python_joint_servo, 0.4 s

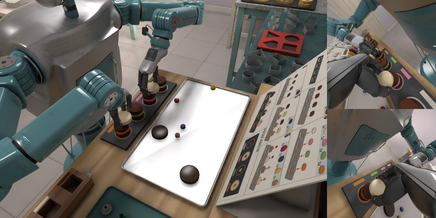R joints 102 55 -76 132 115 -68 -36, 361 -116 884, 0 0 -100, -34 94 0, 50, tips 15 15 124, 21 80 125, 4 79 125. L joints 94 42 -68 135 91 -70 2, 365 50 883, 0 1 -100, 0 100 1, 50, tips 16 -14 125, 21 -79 126, 4 -78 125. Torso joints 148. Base. Camera 740 -489 1403, -37 61 -70, 88 47 -6
right.servo_j([1.772, 0.955, -1.335, 2.295, 2.000, -1.185, -0.620])
right.gripper.move(0.050)
right.move_thumb(0.015, 0.015, 0.124)
right.move_index(0.021, 0.080, 0.125)
right.move_middle(0.004, 0.079, 0.125)
left.servo_j([1.634, 0.730, -1.185, 2.364, 1.592, -1.213, 0.036])
left.gripper.move(0.050)
left.move_thumb(0.016, -0.014, 0.125)
left.move_index(0.021, -0.079, 0.126)
left.move_middle(0.004, -0.078, 0.125)
torso.move(0.148)
base.move(0.000, 0.000, 0.000)

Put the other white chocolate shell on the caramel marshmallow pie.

right.servo_j([1.763, 0.989, -1.329, 2.319, 2.009, -1.191, -0.632])
right.gripper.move(0.035)
right.move_thumb(0.015, 0.020, 0.124)
right.move_index(0.021, 0.076, 0.125)
right.move_middle(0.004, 0.077, 0.124)
left.servo_j([1.631, 0.714, -1.192, 2.392, 1.568, -1.211, 0.081])
left.gripper.move(0.035)
left.move_thumb(0.016, -0.021, 0.124)
left.move_index(0.021, -0.075, 0.125)
left.move_middle(0.004, -0.075, 0.125)
